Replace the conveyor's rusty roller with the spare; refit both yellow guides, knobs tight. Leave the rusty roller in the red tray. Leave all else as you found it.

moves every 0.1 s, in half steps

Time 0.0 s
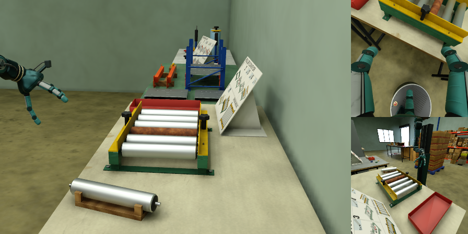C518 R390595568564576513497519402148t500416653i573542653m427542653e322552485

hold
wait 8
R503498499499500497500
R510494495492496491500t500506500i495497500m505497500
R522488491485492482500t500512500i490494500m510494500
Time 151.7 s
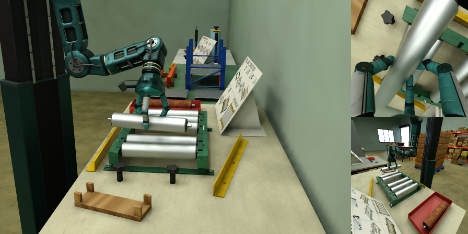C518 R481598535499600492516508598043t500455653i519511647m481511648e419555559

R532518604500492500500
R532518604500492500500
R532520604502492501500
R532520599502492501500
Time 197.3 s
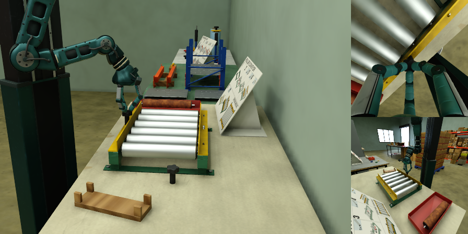C518 R456599574500600500400500495010t500486650i511507650m489507650e378548546

R498510499497580501500t500494503i505503503
R497508497497596501500t500492504
R499510497499606502500t500491504i506504503m494503503
R499510497499612502500t500491504i507504503m494504503
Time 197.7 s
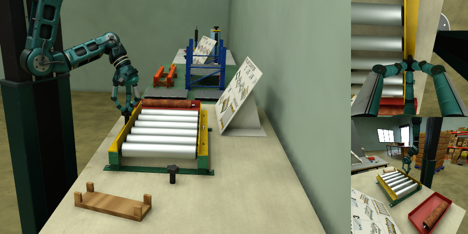C518 R456599574501600501421500561014t500485651i513507651m487508651e389551543

R498508499497606501500t500490504i507504503m493504503
R498500499497568503500t500490504i507504503m493504503
R499492497499520504500t500490504i507504503m493504503
R499492496499462502500t500492503m499500500
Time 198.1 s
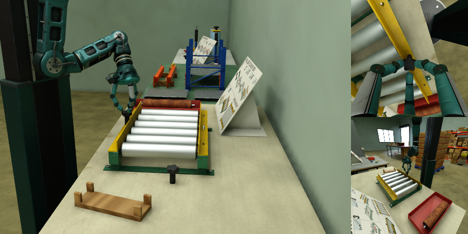C518 R456598574500600500450500586029t500477654i519511653m480511654e396554549

R499494497500414500500t500501499i501500500m502499499
R496498499500392500500t500505498i497498499m503498499
R498498499500390500500t500506498
R500500500503398499500
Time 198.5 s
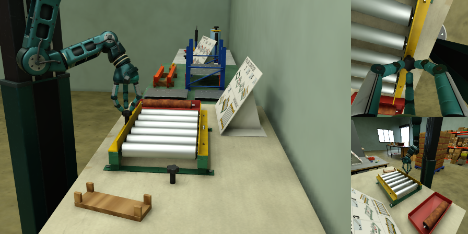C518 R455597573499600499403499524024t500480653i518510653m483510653e386550543

R501500503503406499500
R502504501501430498500
R502514501501466498500
R500518500503510499500
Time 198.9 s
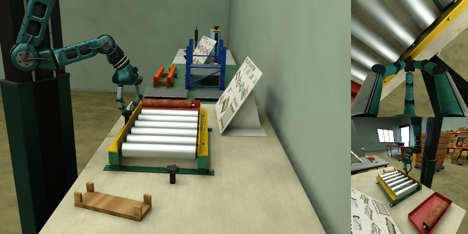C518 R456599573500600499401500486023t500481653i517510652m483510653e378548546

R497514501502552501500
R499512502502578501500
R501512503500596500500
R501512503500608500500
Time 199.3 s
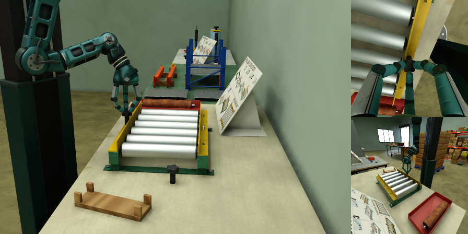C518 R455599573499600500409500542022t500481653i516509651m483510653e385550543

R501512503500612500500
R503510503500608500500m501500500
R503500503498574499500i501500503
R503492503498526499500
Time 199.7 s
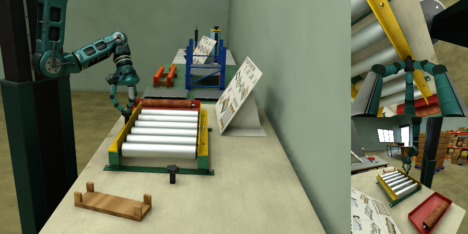C518 R455598573499600500450500587022t500481653i516510653m483510653e396554549

R502490501500466500500
R500494500501418498500i501500500
R496498499501396498500i500500499
R496498499501392498500
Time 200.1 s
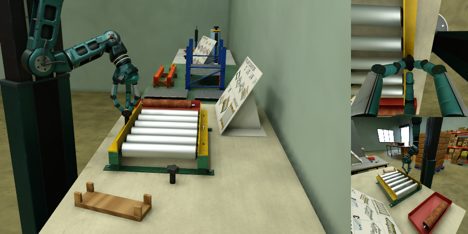C518 R455597574499600499410499544022t500481653i517510653m484509653e389551544

R501500498501398498500i500500499
R502500501502406501500
R502504501503428499500
R504514501501462496500
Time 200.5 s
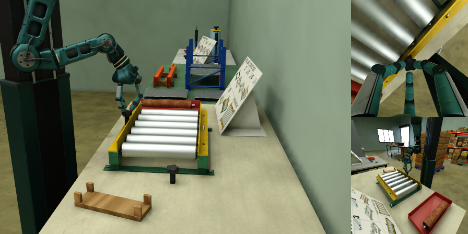C518 R456598574500600499401500486022t500481653i517510653m484509653e378548546

R500518500501504498500
R498514499500548500500
R499514497499576502500m499501501
R501512498499594502500i500500501
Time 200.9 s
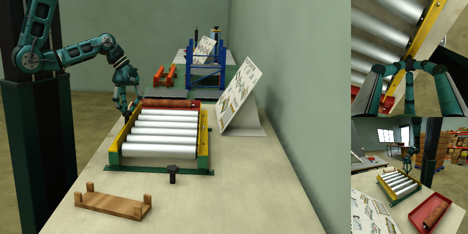C518 R455599574500600500402500522021t500481653i516509651m484509651e382549543

R501512498499608502500
R500512500498614499500m498501502
R500510500498612499500i501501502
R500502500497576501500
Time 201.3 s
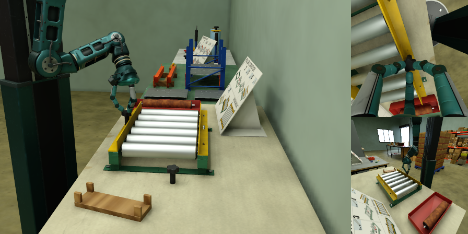C518 R456599574500600501445499584020t500481653i515509652m484509652e394553547

R500492500m497502502
R500490500497474501500i503502502
R501494498498422499500i501501500m499501500
R499498497500396500500m501500500
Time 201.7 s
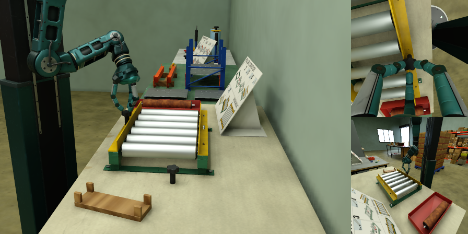C518 R456598574499600500429499570024t500481653i517510653m482510653e393553546

R499498497501392498500m501499499
R500500500503396499500
R500500500503404499500
R502502501501424498500
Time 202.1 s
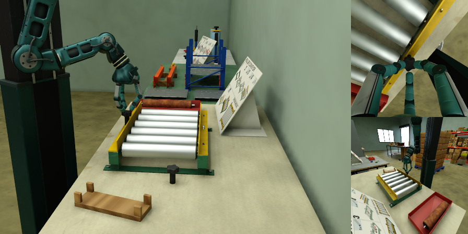C518 R455598573499600499400499495023t500481653i517510653m483510652e380549544

R502512501501460496500
R500520500501500498500
R498514499502544501500
R500514500501574503500
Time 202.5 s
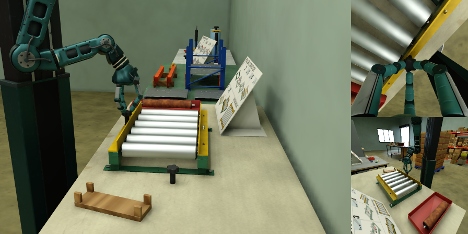C518 R455599574500600500400500505022t500481653i516509652m483510652e379548544

R500512500499594502500i500500501m500500501
R500512500498606499500
R500512500498612499500
R500512500498612499500
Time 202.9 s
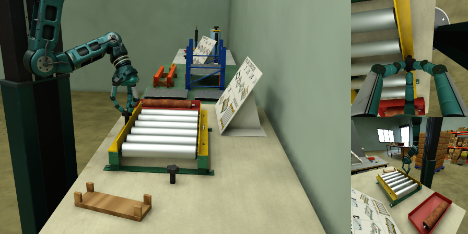C518 R456599574500600501430500572021t500481653i516509651m484509652e391552545

R500504500497582501500i501501502m499500502
R500494500i502501502
R501490498497478501500
R503492499500428500500
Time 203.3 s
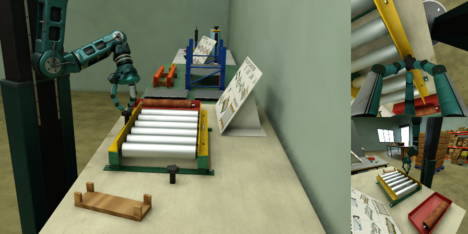C518 R456598574499600500437500578023t500481653i517510653m483510653e395553548

R499498497500398500500i500500499m500500499
R496500499501390498500
R498500499503396499500
R502498501503406499500
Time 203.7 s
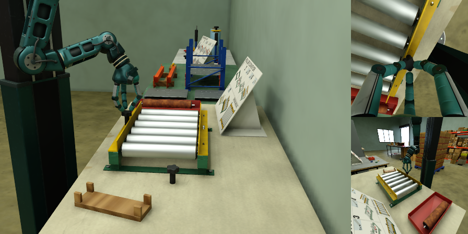C518 R455598573499600499401499513022t500481653i517510652m483510652e383550543

R504502501501422498500
R502512501501454498500
R500518500501496498500
R498514499500540500500
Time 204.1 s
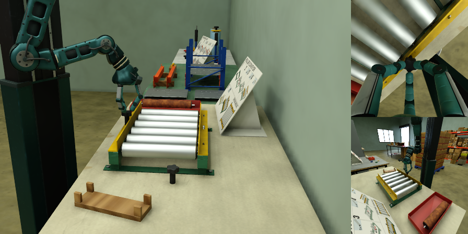C518 R456599574500600499400500491022t500481653i517510652m484509651e378548546

R499512497500570500500m500500501
R501512498500592500500
R501512498499606502500i501501502
R501512498497612501500m499501502
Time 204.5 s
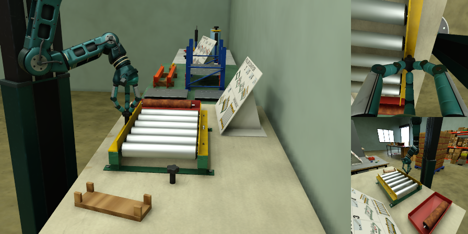C518 R455599574499600501416499554021t500481653i515509651m484509651e387551543

R501512498497614501500i502501502
R500510500498586499500
R500510500497542501500i503502503
R500512500497512501500m498501503
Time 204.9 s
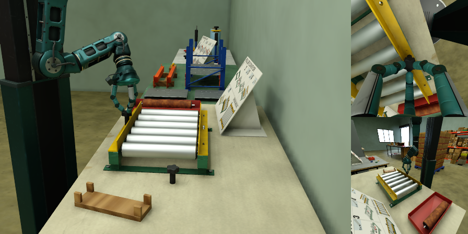C518 R456599574500600501451499587020t500481653i515509652m484509652e396553548

hold
Ri504502503
R500506500m497502502
R498496499i505503502
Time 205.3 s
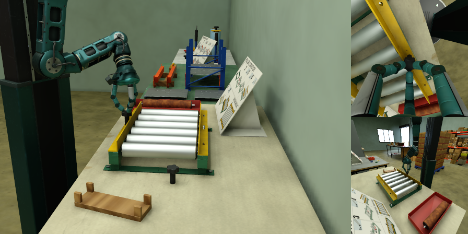C518 R456598574500600501451499587020t500481653i515509653m484509653e396554549

R498492499497474501500m496502502
R500494500498430499500
R499498497500400500500i499499499m501500499
R499498497502390501500
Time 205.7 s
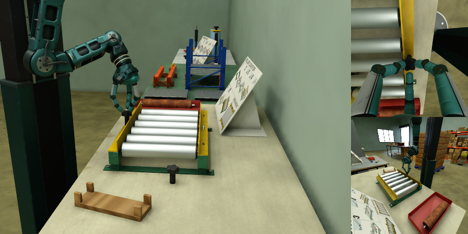C518 R455598574498600499413499550025t500481653i519511654m482510654e390552544

R501498498503396499500i497498499
R500500500503404499500i498499499
R502502501501418498500
R504510501501452496500
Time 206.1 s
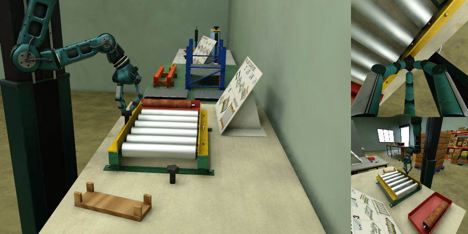C518 R456598574499600499401499487022t500481653i517510653m483510653e379548545

R500518500501492498500
R498516499500536500500
R499514497500568500500
R501512496500590500500i501501501
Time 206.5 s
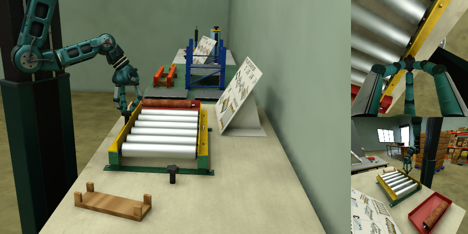C518 R455599574500600500401500517020t500481653i515509651m484509651e381549543

R501512496499604502500
R501512498497612501500i503501502
R501512498496614501500
R501506498496590501500i503502502m498501502
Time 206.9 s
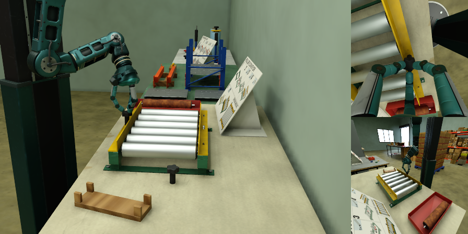C518 R456599574500600501441499581020t500481653i515509651m484509651e393553546

R501494498497546501500i504502502
R499490497497490501500i504502502
R500492500498436499500i502501501
R498498499500402500500i499500500
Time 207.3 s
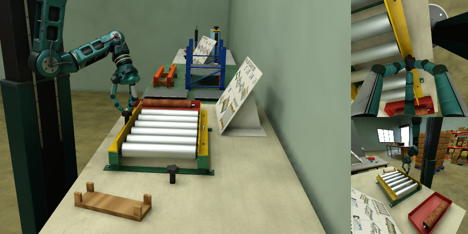C518 R456598574499600500426500568024t500481653i518511653m483510653e393553546

R498498499500392500500m501500499
R498498499501394498500
R500500500503402499500
R502502501503414499500
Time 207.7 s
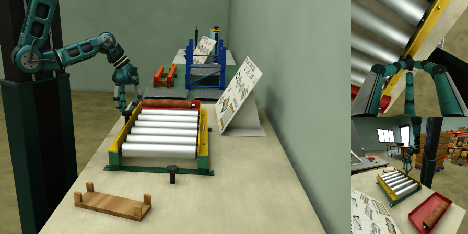C518 R455598573499600499400499499022t500481653i517510653m483510652e381549543

R504508501501448496500
R502518501501488498500
R499516497502532501500
R501512498502566501500i499499499
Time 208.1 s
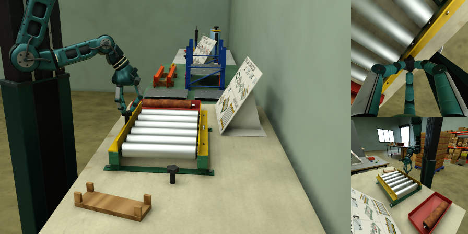C518 R455599574500600500400500500022t500481653i517510653m484509651e379548545

R501512498499588502500m499501502
R501512498497602501500
R501510498497612501500m498501502
R501510498497616501500
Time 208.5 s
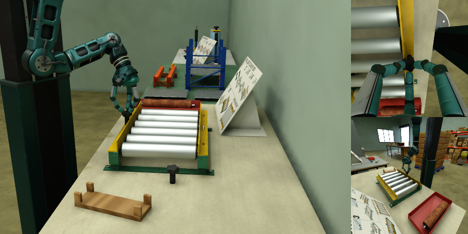C518 R456599574500600501426499568022t500481653i517510652m485509651e390551544

R501506498497594501500i499499500m497501503
R499496497497550501500
R499490497497496501500
R500492500497440501500m497502502
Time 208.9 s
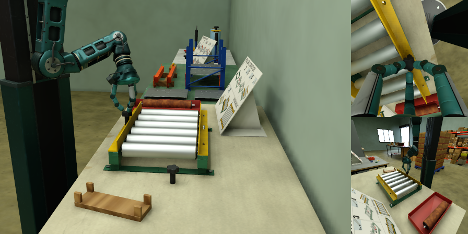C518 R456598574500600500442499581023t500481653i516509652m482510654e395553548

R500496500498404499500m500500499
R498498499500392500500
R498500499502394501500i501500500
R500500500503402499500m501500499
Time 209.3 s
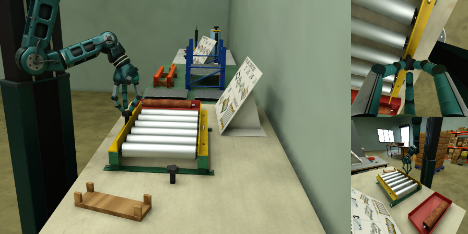C518 R455598574498600499402498518022t500481653i516509652m483510653e385550543

R502500501503412499500
R502508501501444496500
R503518499501484496500
R499516497500528500500
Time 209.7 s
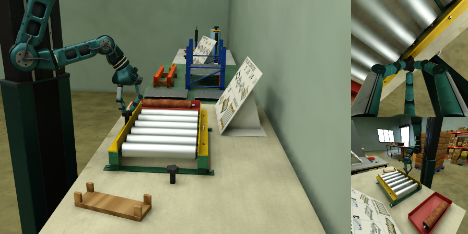C518 R455599574500600499401500488022t500481653i517510652m483510651e377548546

R500514500501564503500m500500501
R502512501500586500500
R503512499500602500500
R501512498498612499500i501501502m499501502
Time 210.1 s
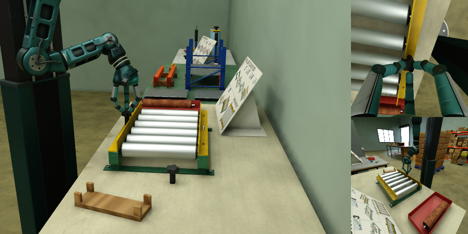C518 R455599574500600501413499549021t500481653i516509651m484509651e386550543

R500512500497614501500
R500508500497596501500
R500498500497556501500i502501502
R500492500497504501500m498501502
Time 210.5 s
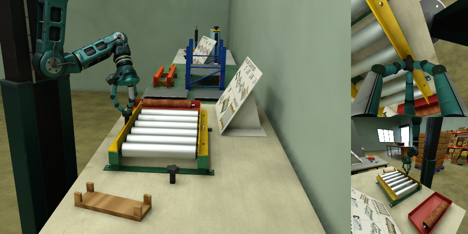C518 R455599574499600500450499587022t500480653i516510653m484509653e396554548

R501492498498446499500
R499496497500406500500m499500500
R498498499500392500500i500500499m501500499
R500498500501392498500
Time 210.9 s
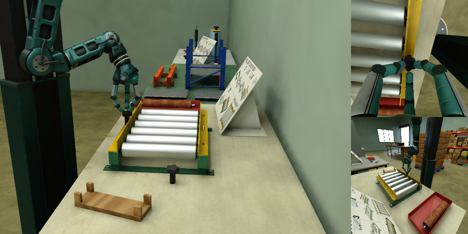C518 R455598574499600499411499546023t500481653i517510653m483510653e388551543

R500500500503402499500
R500500500503412499500
R502506501503440499500
R502516501501478498500
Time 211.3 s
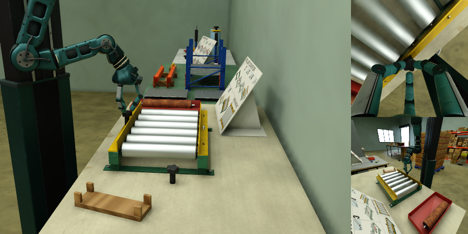C518 R456599574499600499401499485022t500481653i517510652m483510653e378548546

R500518500500524500500
R500512500502562501500i500500501
R500512500502584501500
R500512500500600500500
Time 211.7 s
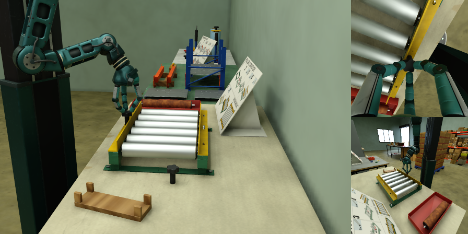C518 R455599573500600500404500529022t500481652i516509651m483510653e383549543

R500512500500610500500i500500502
R502512501500614500500
R502510501498600499500
R502510501497560501500i501501503
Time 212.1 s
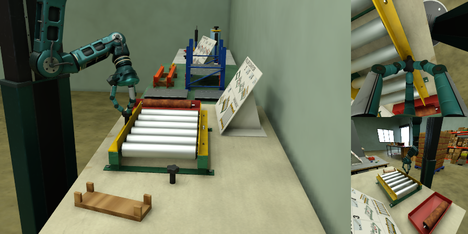C518 R455599573500600500448500585022t500481653i516509651m483510653e395553547

hold
R502510501500506500500i502501503
hold
Ri503502503m501499499
R504508501
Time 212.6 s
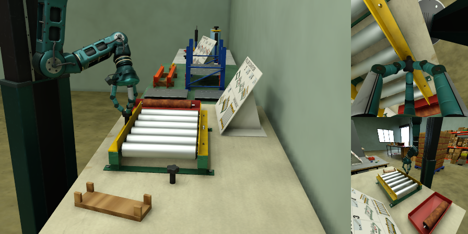C518 R455599573499600500451499587021t500481653i515509652m482510653e396554549

R504498501i504502503
R504492501501488498500i505503503
R502492501501448498500
R498496499501410498500i501501500
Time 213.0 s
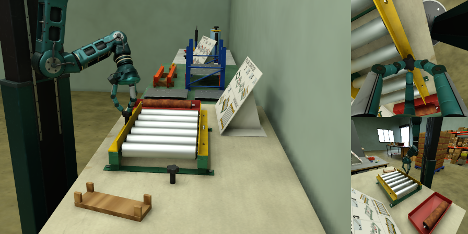C518 R456598574499600500438499578024t500481653i519511655m483510652e394553547

R496498499501392498500i498499499
R499498497501392498500i498499498
R501500498501400498500
R502500501503408499500
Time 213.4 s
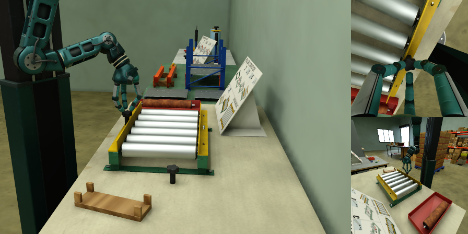C518 R455598573499600499401499512022t500481653i517510653m483510652e382549543

R501508503501438498500
R502516501501474498500
R500518500502518501500
R500514500502558501500i500500501
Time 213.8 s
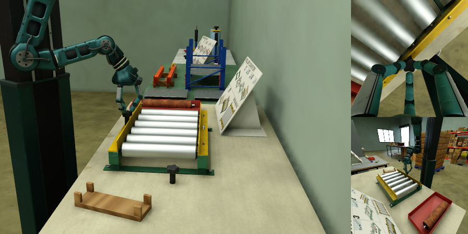C518 R455599573500600499400500490022t500481652i517510651m483510652e378548545

R500512500500584500500
R502512501500600500500
R502512501500610500500m500500501
R502512501500614500500i501501502
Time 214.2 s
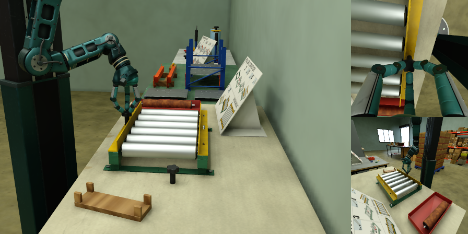C518 R455599573500600500416500554021t500481652i516509651m483510652e389551543

R502508501500604500500i501501503
R502500501500564500500
R502492501500514500500i502501503
R502492501500456500500
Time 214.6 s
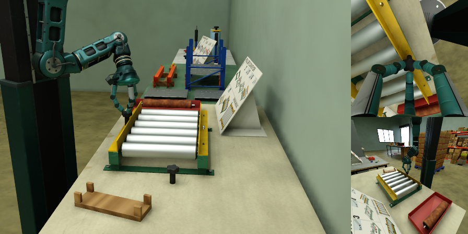C518 R456598574500600500448499586022t500481653i517510654m483510653e396554548

R500496500500414500500i501500500
R498498499500394500500i500500499
R498498499501392498500
R498498499501400498500i499500499
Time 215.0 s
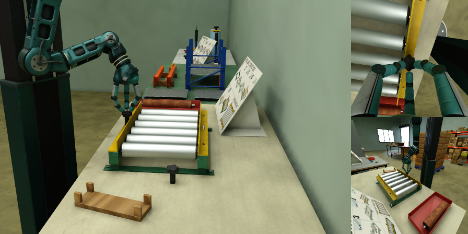C518 R455598574499600499405499531023t500481653i517510653m483510653e385550543

R500500500503408499500
R502506501503434499500
R504516499501470496500
R501518498500514500500
